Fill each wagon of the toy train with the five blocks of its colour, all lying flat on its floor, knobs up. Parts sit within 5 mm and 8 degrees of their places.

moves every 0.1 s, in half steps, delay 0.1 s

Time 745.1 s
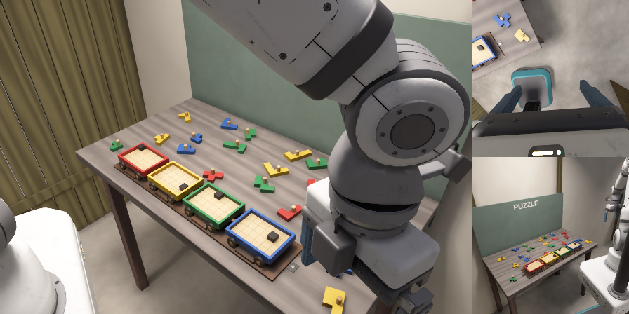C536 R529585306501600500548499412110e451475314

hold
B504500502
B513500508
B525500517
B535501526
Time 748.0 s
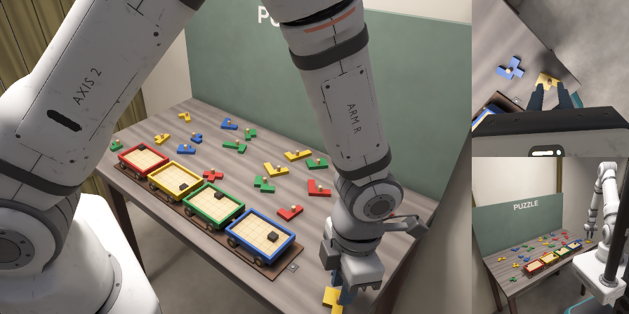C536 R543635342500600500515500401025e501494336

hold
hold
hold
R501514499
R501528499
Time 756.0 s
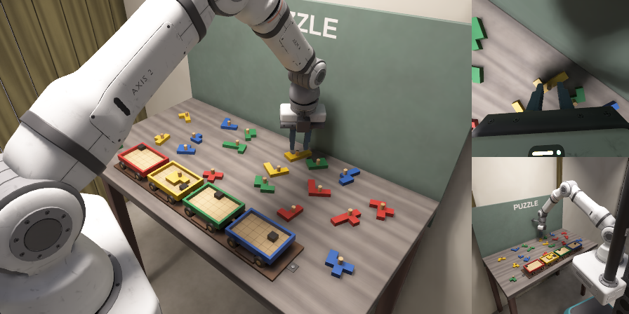C536 R540637455501599512600500494025e493519393

hold
R497510497
R494520494
R494524494
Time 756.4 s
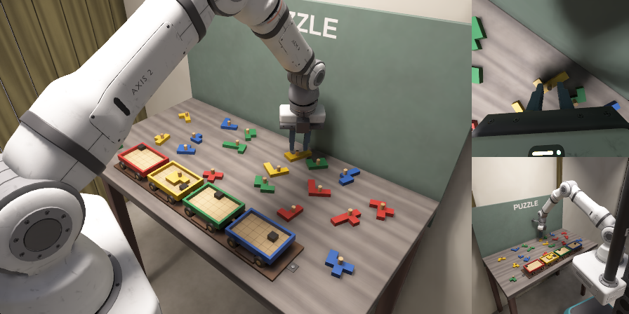C536 R540639454501599512600500494025e493520394

R497518497500500500475
R500510500
hold
hold
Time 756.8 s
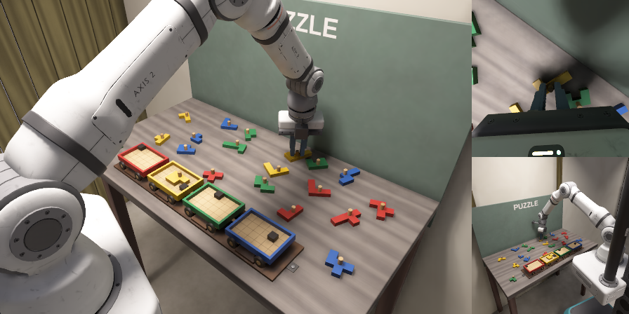C536 R539642454501599512600500494010e493521394

hold
hold
R500496500
R499482499
R494462497500496500500
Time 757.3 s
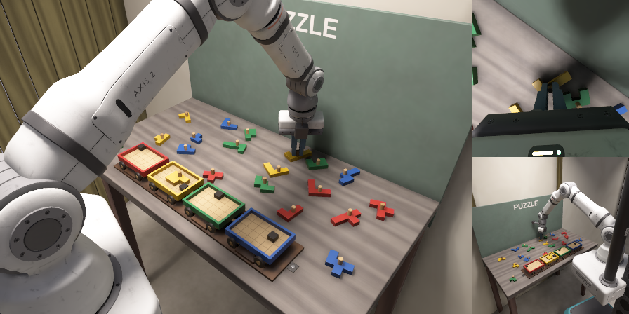C536 R539640454501599512600500494008e493521394

R476432491500480500500
R450416480500460500500
R417428465500436500500
R394454455499420501500
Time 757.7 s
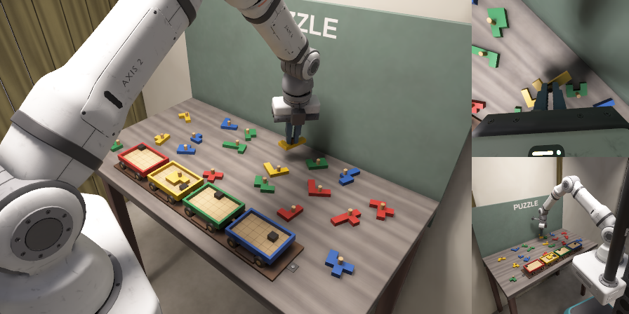C536 R530626451498599512598499519008e486508388

R383482449499410501500
R380494449499406501500
R380500446500404500500
R378500448500404503500
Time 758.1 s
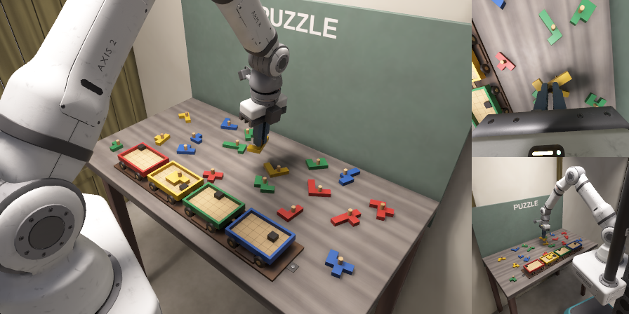C536 R507624440492599508567499574008e476497384

R378500448500404503500
R380500449499404501500
R383500449500406500500
R387498451500412500500
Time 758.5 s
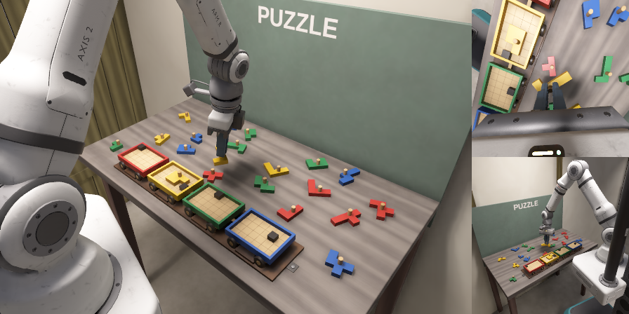C536 R486624431488599502516500599008e467491382

R410500461500428500500
R436500472499448501500
R469508487500472503500
R489512495
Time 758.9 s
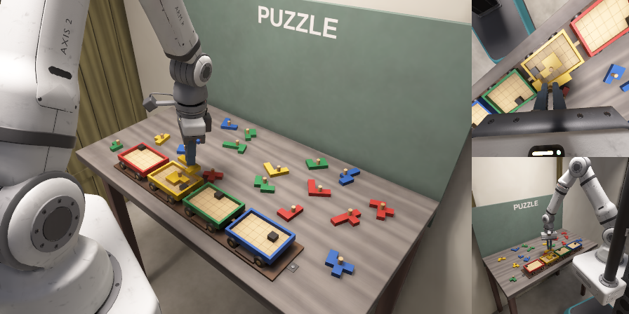C536 R469624424489599496470500596008e458487380

R500512500
R500508500
hold
hold
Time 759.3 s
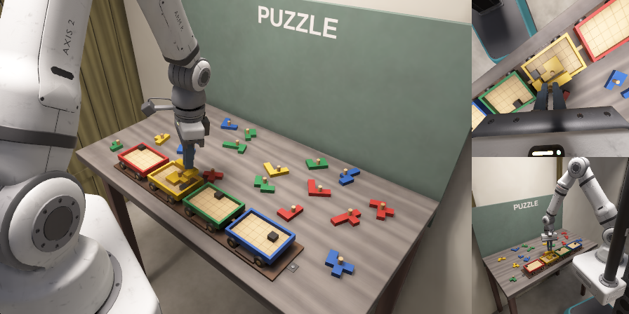C536 R468626424488599496469500595008e458488382

hold
R501502501
R500506500500498500500
R501510499
R501512499
R500512500
